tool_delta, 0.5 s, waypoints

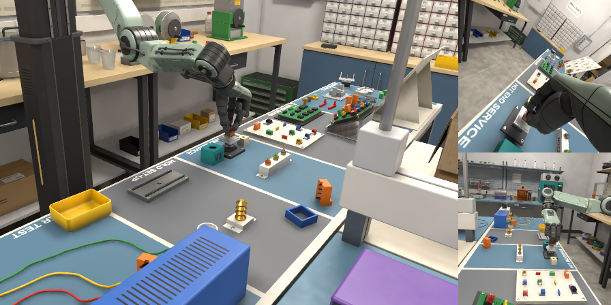R 30 443 1171, 4 100 5, 53 -6 85, 5, tips 21 42 148, 31 65 150, 8 66 150, -13 52 68. Camera 1412, 3 41 91, 100 -6 0

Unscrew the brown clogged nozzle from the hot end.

R499500499500502490505t500497500i500502501m500503500r500500500
